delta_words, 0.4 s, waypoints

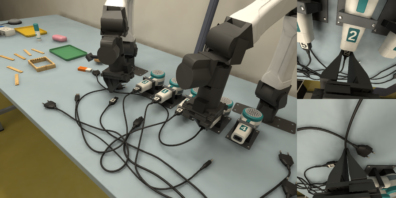R -117 406 659, 12 99 -4, 41 -1 91, 4. L 184 374 441, -7 99 -8, 77 0 -64, 19. Camera 1269, 3 55 83, 100 -6 0

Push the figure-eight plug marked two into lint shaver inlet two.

R right 1 away 2 tipaway 1 open 15 L right 0 open 13
